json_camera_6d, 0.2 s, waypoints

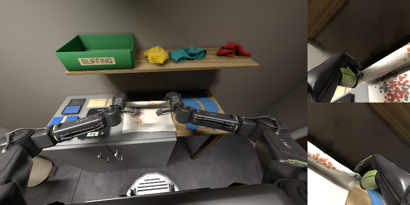R 95 -5 656, -5 23 97, -8 -97 22, 0, tips 17 45 122, 25 59 126, 4 56 125, -12 52 122, -28 54 109. L -176 3 653, -5 22 97, 7 97 -22, 0, tips 17 -44 122, 22 -58 125, 4 -55 124, -12 -51 122, -28 -54 109. Base. Camera 1381, 0 -67 -75
{"right": {"position": [0.095, -0.005, 0.656], "rotation": [-0.996, 0.065, -0.068, -0.079, -0.972, 0.223], "gripper": 0.000, "thumb": [0.017, 0.045, 0.122], "index": [0.025, 0.059, 0.126], "middle": [0.004, 0.056, 0.125], "ring": [-0.012, 0.052, 0.122], "little": [-0.028, 0.054, 0.109]}, "left": {"position": [-0.176, 0.003, 0.653], "rotation": [0.996, -0.062, 0.060, 0.074, 0.973, -0.218], "gripper": 0.000, "thumb": [0.017, -0.044, 0.122], "index": [0.022, -0.058, 0.125], "middle": [0.004, -0.055, 0.124], "ring": [-0.012, -0.051, 0.122], "little": [-0.028, -0.054, 0.109]}, "base": [0.000, 0.000, 0.000]}

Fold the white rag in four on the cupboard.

{"right": {"position": [0.096, 0.009, 0.645], "rotation": [-0.995, 0.065, -0.070, -0.077, -0.979, 0.190], "gripper": 0.001, "thumb": [0.020, 0.071, 0.108], "index": [0.020, 0.039, 0.117], "middle": [0.005, 0.046, 0.120], "ring": [-0.012, 0.051, 0.122], "little": [-0.028, 0.053, 0.109]}, "left": {"position": [-0.174, 0.016, 0.642], "rotation": [0.996, -0.062, 0.060, 0.072, 0.982, -0.175], "gripper": 0.000, "thumb": [0.020, -0.069, 0.108], "index": [0.019, -0.039, 0.117], "middle": [0.004, -0.048, 0.121], "ring": [-0.012, -0.052, 0.122], "little": [-0.028, -0.054, 0.109]}, "base": [0.000, 0.000, 0.000]}
